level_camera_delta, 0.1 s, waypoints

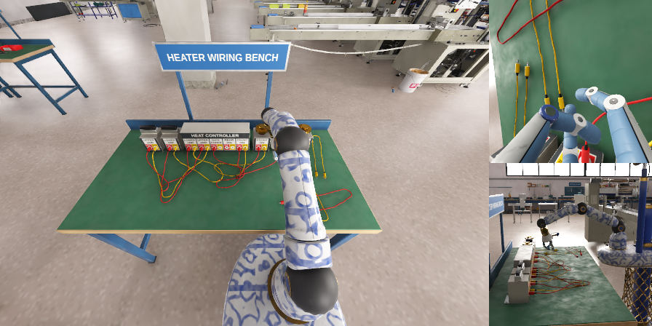R 216 633 580, 41 87 -28, -72 50 49, 26, tips 0 28 102, 15 9 146, -15 8 147. Base. Head 0 49. Camera 711, 0 75 66, 100 0 0

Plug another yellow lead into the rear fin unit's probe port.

R509499488500561500500t500500499i500500500m500500500 B500500500 E503501
